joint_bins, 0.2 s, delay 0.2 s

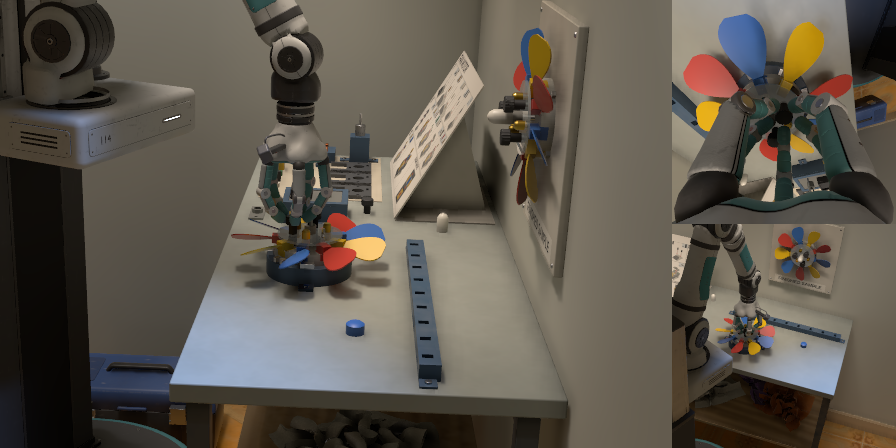R joints -12 17 132 0 30 -114, 433 79 104, 0 0 -100, -60 80 0, 28, tips 0 -22 147, 21 -7 147, 13 18 146, -13 18 147, -21 -6 147. Torso joints 633. Camera 1183 -1358 614, -40 86 -31, 90 43 3

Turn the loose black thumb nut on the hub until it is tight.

129 130 127 128 127 59 45 128 128 128 128 128 128 128 128 128 128 128 128 128 128 128 128
